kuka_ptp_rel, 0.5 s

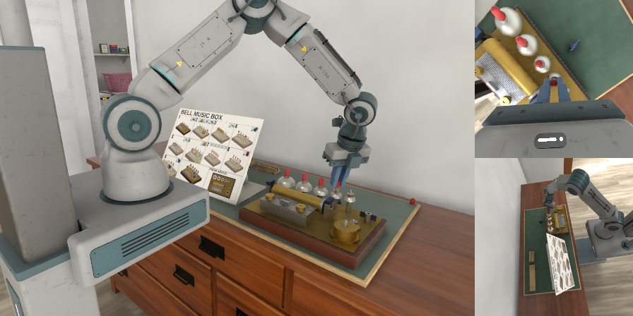R joints 22 45 -27 98 46 52 51, 503 -301 139, 17 23 -96, 81 -58 1, 14. Torso joints 611. Base. Camera -273 -589 462, 72 62 -31, 65 -76 0

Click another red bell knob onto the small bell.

PTP_REL {A1 0.35, A2 0.66, A3 0.39, A4 0.05, A5 0.45, A6 -0.61, A7 -0.57}
GRIP(0.0)
